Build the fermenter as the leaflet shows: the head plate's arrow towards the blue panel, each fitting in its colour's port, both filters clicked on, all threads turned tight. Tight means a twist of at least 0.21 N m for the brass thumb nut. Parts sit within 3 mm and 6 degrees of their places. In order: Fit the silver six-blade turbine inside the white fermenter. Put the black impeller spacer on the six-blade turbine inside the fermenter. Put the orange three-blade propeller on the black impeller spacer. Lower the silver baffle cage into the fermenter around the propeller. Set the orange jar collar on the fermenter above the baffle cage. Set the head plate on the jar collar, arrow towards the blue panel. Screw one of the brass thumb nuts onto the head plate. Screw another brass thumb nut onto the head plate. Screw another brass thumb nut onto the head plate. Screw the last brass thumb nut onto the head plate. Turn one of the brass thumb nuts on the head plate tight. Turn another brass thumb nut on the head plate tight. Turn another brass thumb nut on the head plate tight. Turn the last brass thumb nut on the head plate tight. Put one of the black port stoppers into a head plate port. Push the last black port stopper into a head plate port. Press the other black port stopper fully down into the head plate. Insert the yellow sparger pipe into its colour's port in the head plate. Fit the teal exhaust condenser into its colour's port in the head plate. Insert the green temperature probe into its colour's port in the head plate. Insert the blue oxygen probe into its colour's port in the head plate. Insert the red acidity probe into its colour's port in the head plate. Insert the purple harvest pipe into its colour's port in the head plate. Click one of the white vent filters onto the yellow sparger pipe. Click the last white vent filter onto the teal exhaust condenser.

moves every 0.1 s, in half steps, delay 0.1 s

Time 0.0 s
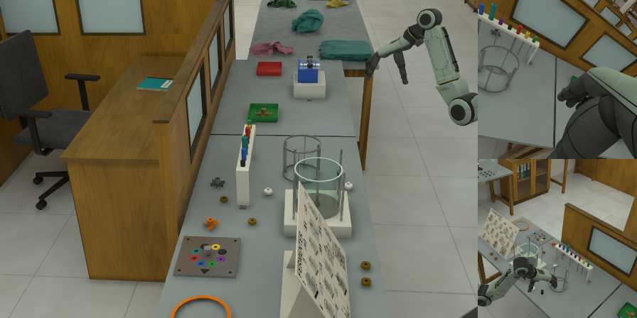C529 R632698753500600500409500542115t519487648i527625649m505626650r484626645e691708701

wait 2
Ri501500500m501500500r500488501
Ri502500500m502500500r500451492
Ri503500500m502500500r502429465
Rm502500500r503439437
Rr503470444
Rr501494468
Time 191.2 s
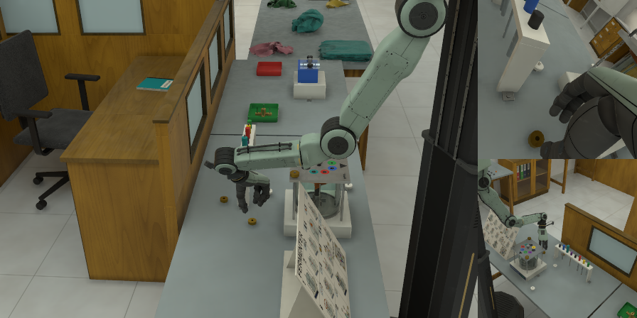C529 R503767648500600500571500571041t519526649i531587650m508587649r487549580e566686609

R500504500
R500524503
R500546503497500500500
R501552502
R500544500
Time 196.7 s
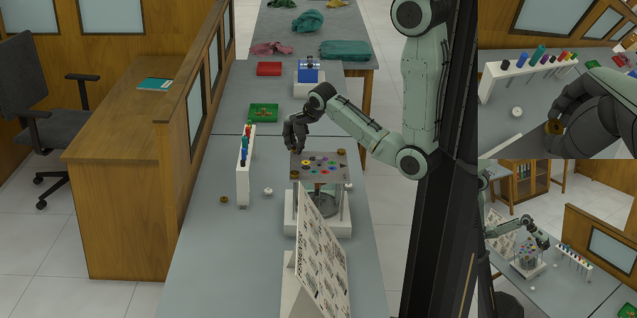C529 R541728675501600500458500591020t520538648i531578649m508578649r486552567e619696594

R503508497500504500500
R502506496500526500500
R502504496500548500500
R503504497500558500500
R503504497499566498500
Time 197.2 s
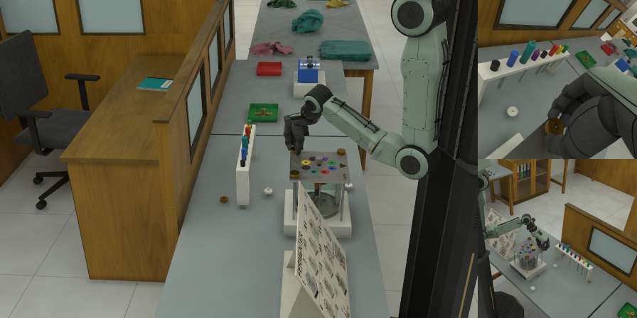C529 R541729674500600501475499597020t520538648i531578649m508578649r486552567e619696595

R503504497499574498500
R504504499499576498500t501513496i498491498m500493497
R504502499499552498500t500506499i499496499m500497499
Rt499500500i500501500m500501500
R506502498499504498500
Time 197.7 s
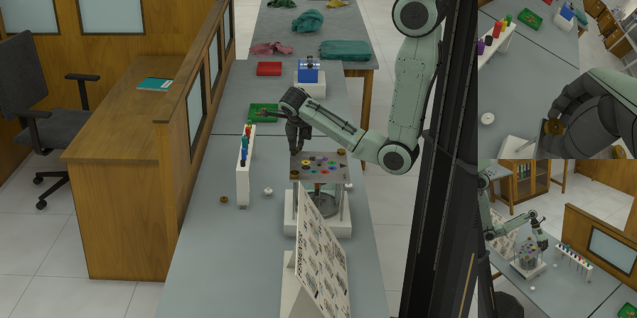C529 R541729674500600501534499594021t521538648i531578649m508577649r486552567e607696604

R506502498499502498500t500500499i500501500m500501500
Rt500500499i500501500m500502500
hold
R501498510
R503494519
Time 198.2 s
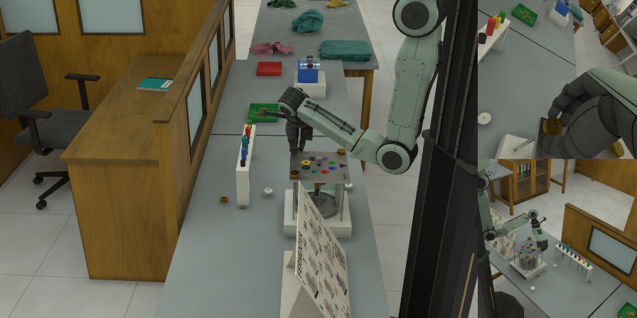C529 R542729674500600500536500593026t520536647i531581650m508580649r486552567e607696604

R496494522t500502500i500499500
R486498523i500498500
R487498530t502509499
R495498534t504513498
R505500533t503517497
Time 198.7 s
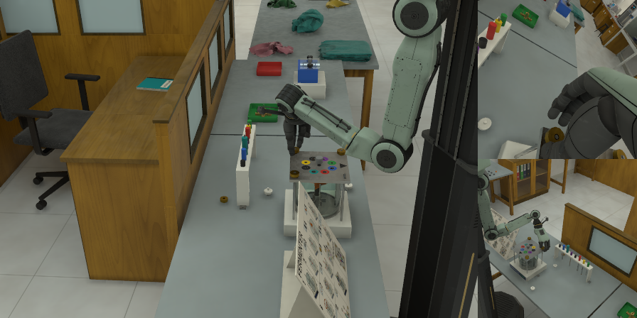C529 R540728679500600500536500593036t519524649i531579650m508580649r486552567e603696606

R519500528t500520496
R531500518t496517496
R534498505t493509498r500500501
R527498492t494502499
R520500483t497493501i500501500r500498503
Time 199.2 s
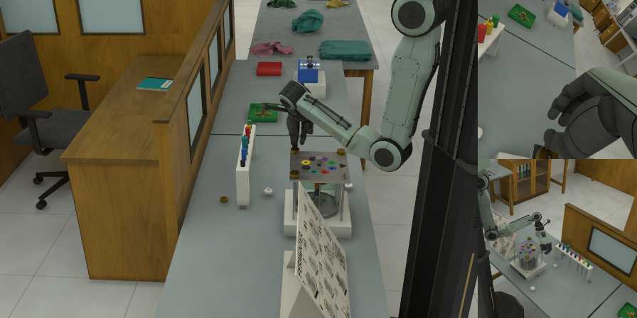C529 R544728685500600500536500593016t522544646i531579650m508580649r486552567e604696607

R512500477t499489502r500498506
R505500475t500489503m500501501r500499506
R493502474t501487503r500499506
R483502475t502485503r500499504
R471502482t503486503
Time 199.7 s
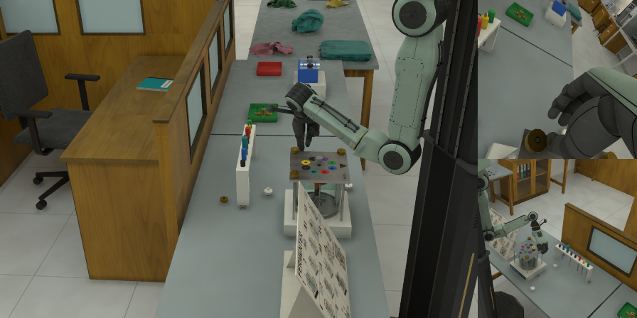C529 R547728679500600500536500593022t517540647i531580650m508581650r487550574e609696603

R465502493t505490502
R467500508t505496501
R476500518t504500500
R490500525t501504500
R500500527t500507499
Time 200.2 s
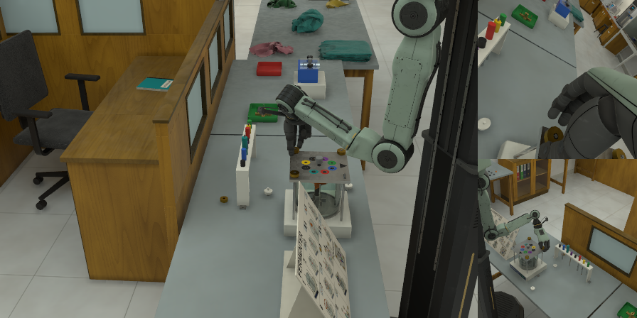C529 R540728678501600500536500593037t521524649i531580650m508581650r487549577e604696606

R507498526t499510499
R515500524t497513498
R526500517t495515498
R535500507t492516497
R537500494t489512497
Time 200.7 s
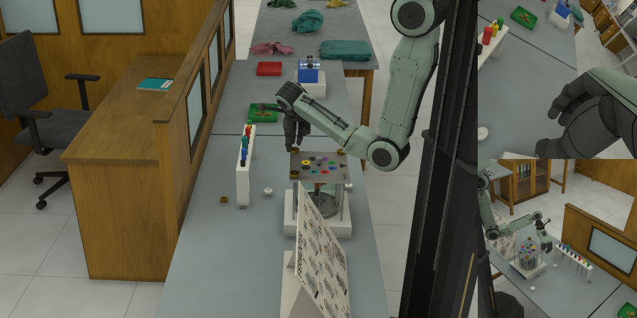C529 R541728684500600500536500593034t528527649i531580650m508581650r487549577e602696607

R537500481t485509498
R523502472t487499500
R506502468t494495501i499501500
R490502474t501493502r500500501
R483502480t505492502r500500502
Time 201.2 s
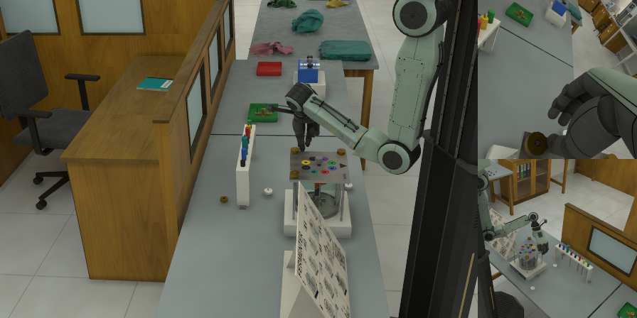C529 R548728680500600500536500593022t514540647i531580650m508581650r487549577e608696603

R478500487t506493502
R472500495t508493501
R470500505t509496501
R472500517t509500500
R481500527t507503500
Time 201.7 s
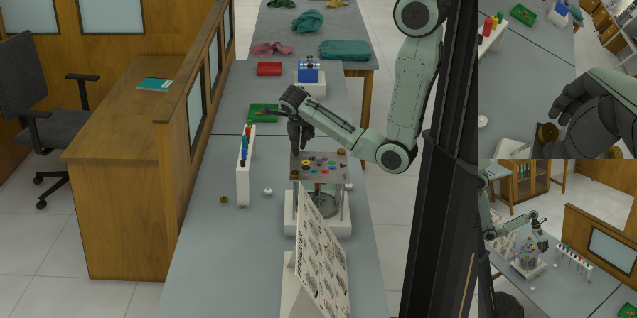C529 R542729677501600500536500593035t517527649i530581650m508581650r487549579e606696605

R494500532t505506499
R508498530t502507499
R520498525t499509499
R527500516t496510499
R531500505t493508499
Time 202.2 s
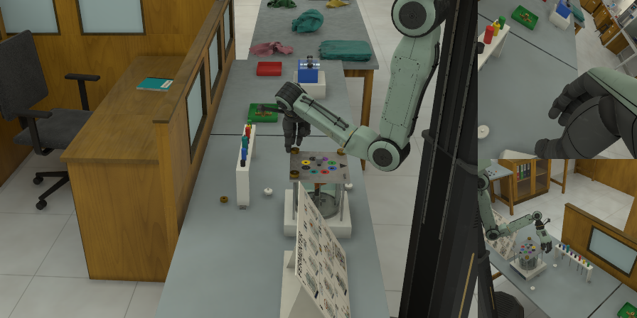C529 R541729684500600500536500593034t528528649i530581650m508581650r487549579e602696607

R534502494
R532502482
R523502472t486496500
R509502468t487491501
R492502470t490488502
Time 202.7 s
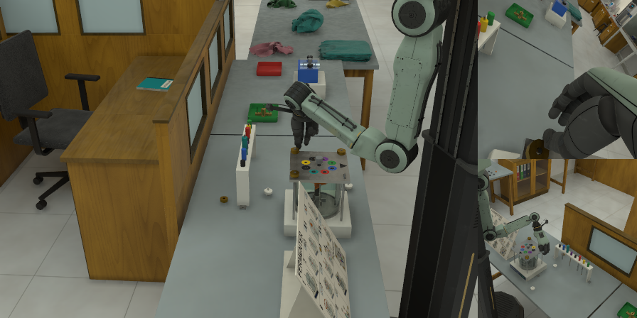C529 R547728682500600500536500593019t522543646i530581650m508581650r487549579e607696604

R480502475t495488502
R477502486t500492501
R476500497t503495501
R477500507t504498501
R476500515t506500501
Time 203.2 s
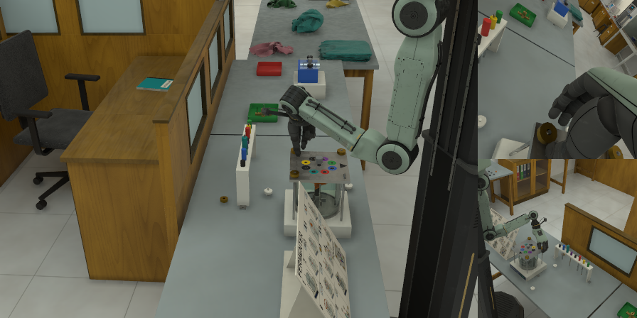C529 R543729677501600500536499593034t512528648i530581650m508581650r487549579e607696604

R476498518t506503500
R476496515t507506500
R482494510t506508499
Rt503506499
Rt500502500
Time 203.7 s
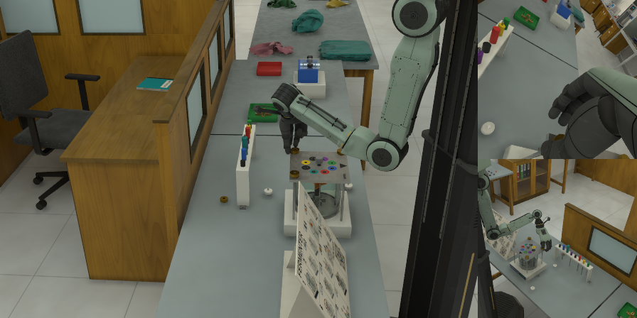C529 R537728680501600500536500593033t520529649i530581650m508581650r487549579e601696608

hold
Rt499498500i500502500m500502500r500499501
R497478500500498500500t499495500i500505501m500505500
R493454498497496500500t499495500m500505500
R466466485496486498500i500504500
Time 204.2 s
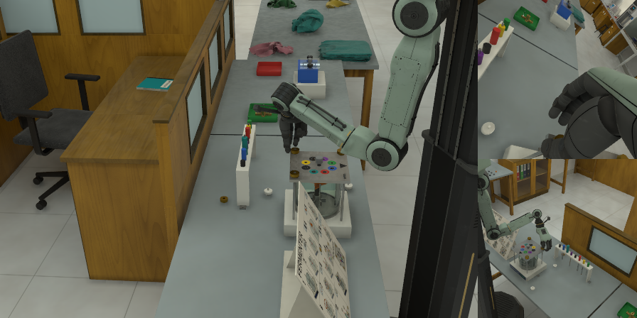C529 R537726680500600500535500594034t520530649i530583650m508583650r487548580e600696608

R431502470493476498500t500498500
R407524472492470497500
R399532487492470497500
R394530503493470498500
R393526514493470498500
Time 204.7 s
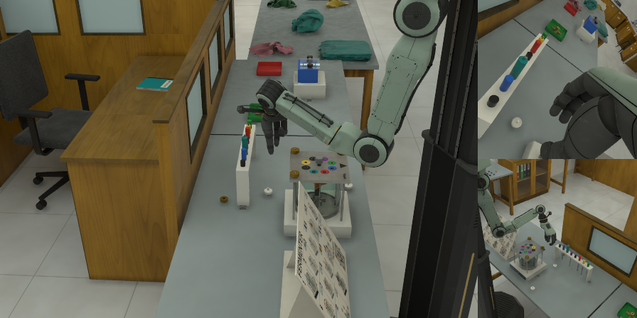C529 R518726675504600495515505599041t519526649i530587650m508586650r487548580e590694612

R394524521495470497500
R395524523495470497500
R398526523495470497500
R402530525495470497500
R424532519496476498500
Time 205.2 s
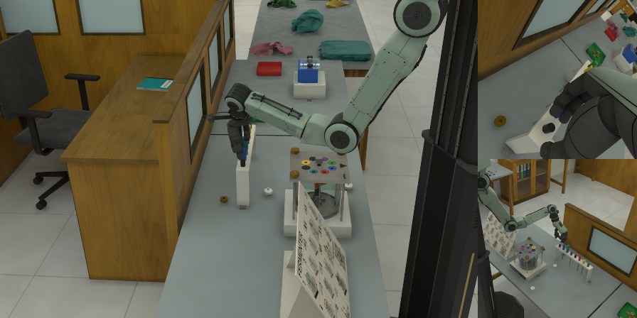C529 R490733680511599490487511599041t519526649i530587650m508586650r487548580e569686621

R451532511497482500500
R476524505498490501500
hold
hold
hold
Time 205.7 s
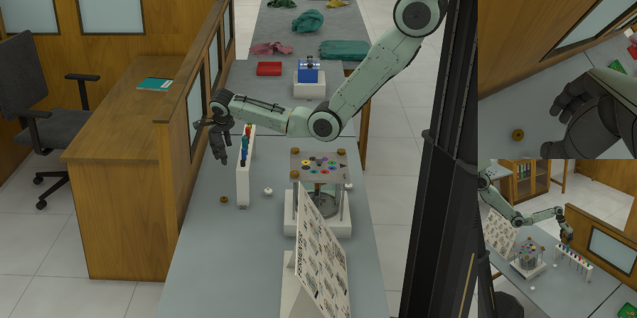C529 R478740682515598489474514595041t519526649i530587650m508586650r487548580e560680625

hold
hold
R501502502
hold
R500500500
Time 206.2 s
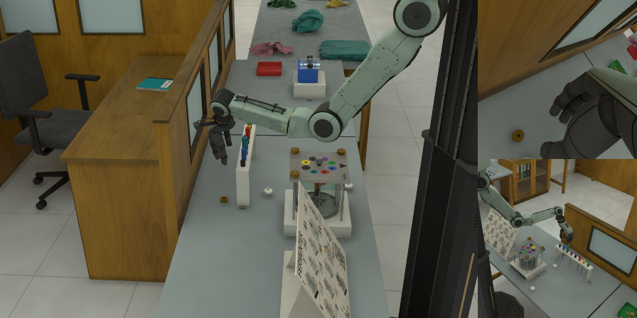C529 R478740683514598489474514595041t519526649i530587650m508586650r487548580e560680625

hold
hold
R500502500
R500512500e500514500
R500528500e500530500
R502544499e500540500
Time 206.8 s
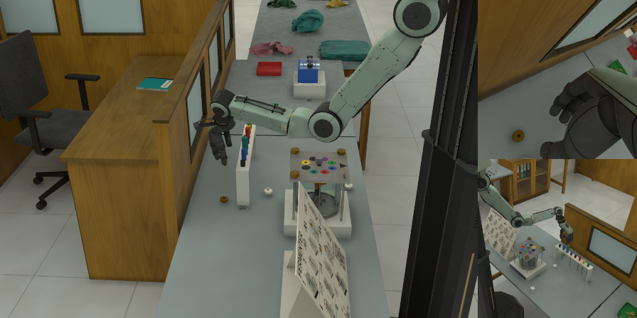C529 R478741683514598489474514595041t519526649i530587650m508586650r487548580e560681625

R500552500e500540500
R500548500e500540500
R500540500e500540500
R500538500e500540500
R500538500e500540500
